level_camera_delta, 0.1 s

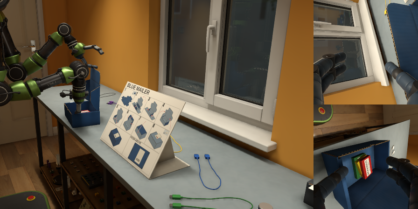R -411 414 1400, -36 64 67, -31 -77 57, 66, tips 0 -40 145, 12 43 147, -12 43 146. L -321 202 1573, 91 39 -12, -38 92 5, 68, tips 0 44 145, 12 -42 147, -12 -42 146. Base. Camera 533, 1 28 96, 100 -2 0

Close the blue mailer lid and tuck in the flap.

R499503501500500500507t500493501i500500500m500500500 L495505489500498498499t500499500i500500500m500500500 B500500500
